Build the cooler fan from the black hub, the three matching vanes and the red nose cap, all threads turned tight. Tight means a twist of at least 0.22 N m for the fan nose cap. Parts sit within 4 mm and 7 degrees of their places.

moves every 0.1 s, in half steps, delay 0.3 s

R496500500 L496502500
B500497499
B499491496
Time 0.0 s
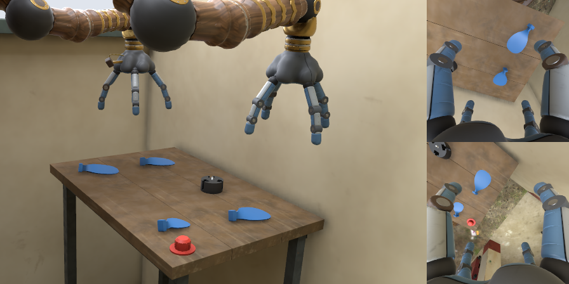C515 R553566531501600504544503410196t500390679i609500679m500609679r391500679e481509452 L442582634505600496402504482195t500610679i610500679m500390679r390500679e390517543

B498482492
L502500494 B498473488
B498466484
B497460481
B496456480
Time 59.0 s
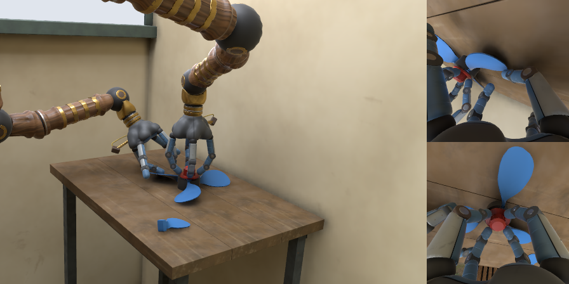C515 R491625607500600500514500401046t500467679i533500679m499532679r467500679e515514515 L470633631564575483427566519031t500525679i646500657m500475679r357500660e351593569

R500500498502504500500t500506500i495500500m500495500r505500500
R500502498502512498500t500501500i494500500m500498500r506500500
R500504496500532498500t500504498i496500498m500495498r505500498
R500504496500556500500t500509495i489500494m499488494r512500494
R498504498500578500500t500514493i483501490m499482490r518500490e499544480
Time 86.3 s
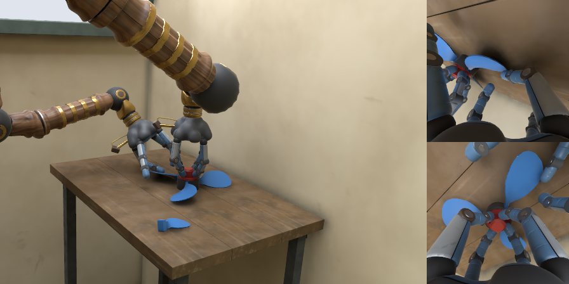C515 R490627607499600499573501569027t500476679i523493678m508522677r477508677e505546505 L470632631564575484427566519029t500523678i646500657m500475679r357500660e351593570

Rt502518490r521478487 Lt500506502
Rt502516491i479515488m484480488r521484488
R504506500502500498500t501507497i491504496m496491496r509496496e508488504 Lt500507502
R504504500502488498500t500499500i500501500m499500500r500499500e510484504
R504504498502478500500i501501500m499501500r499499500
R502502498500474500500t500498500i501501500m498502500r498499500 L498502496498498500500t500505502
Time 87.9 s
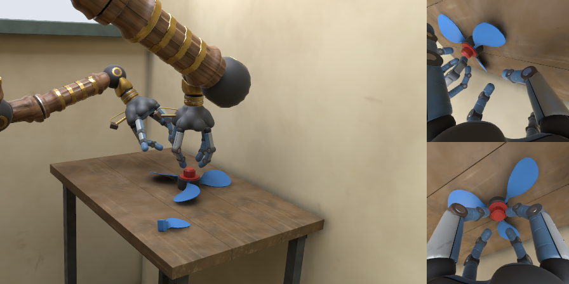C515 R493615606503600505559494581059t500460679i539499679m502539679r462502678e512541500 L465611642567572483430569517031t500526679i646500657m500475679r357500660e344588584

R557468458553520477500e493552370 L475476519
R553472459551518481500e479552375 L490490508500500498500
R549474465548516483500e469548387
R539482471538512487500
R525488479526508491500
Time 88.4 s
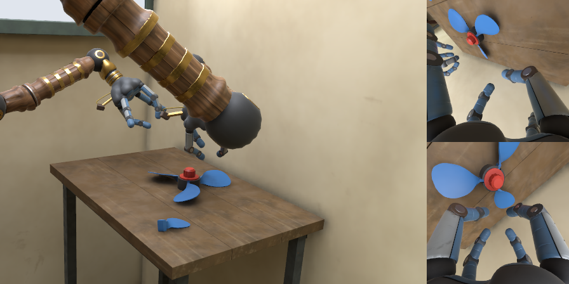C515 R508602597527586544566451557060t500460679i540500679m501540679r461500678e514557465 L453597652572566481436575517031t500526679i646500657m500475679r357500660e338585589

R512496490514504496500
hold
hold
L498502498
hold
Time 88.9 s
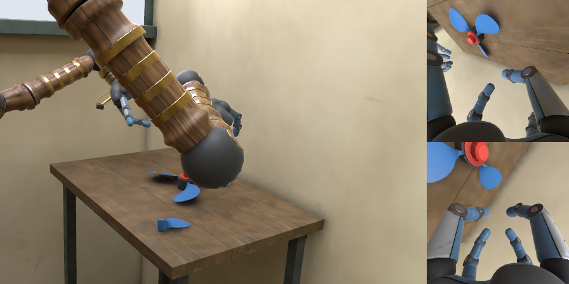C515 R517596591539566564564431532060t500460679i540500679m501540679r461500678e506567444 L453596653573566481436575517031t500526679i646500657m500475679r357500660e338584590

hold
R498502494 L500500496
L500500496
hold
hold
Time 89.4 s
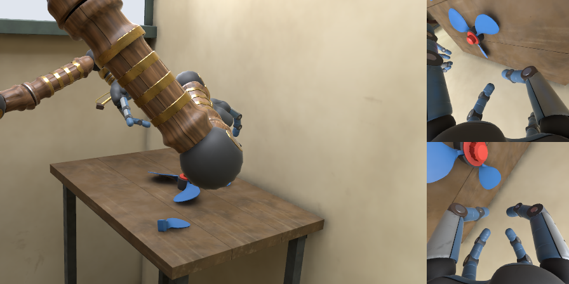C515 R517596591539566564564431532060t500460679i540500679m501540679r461500678e506567444 L453597653573566481436575517031t500526679i646500657m500475679r357500660e338584590

hold
hold
hold
hold
hold
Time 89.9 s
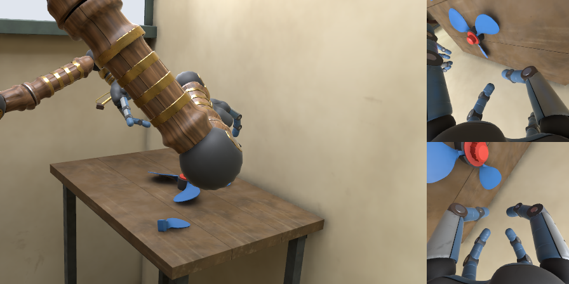C515 R517597591539566564564431532060t500460679i540500679m501540679r461500678e505567444 L453597653573566481436575517031t500526679i646500657m500475679r357500660e338584590

hold
hold
hold
hold
hold
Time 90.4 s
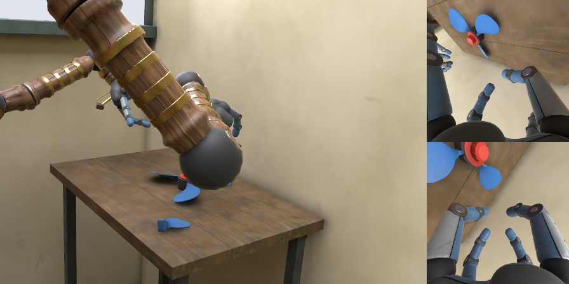C515 R517597591539566564564431532060t500460679i540500679m501540679r461500678e506567444 L453597653573566481436575517031t500526679i646500657m500475679r357500660e338584590

done
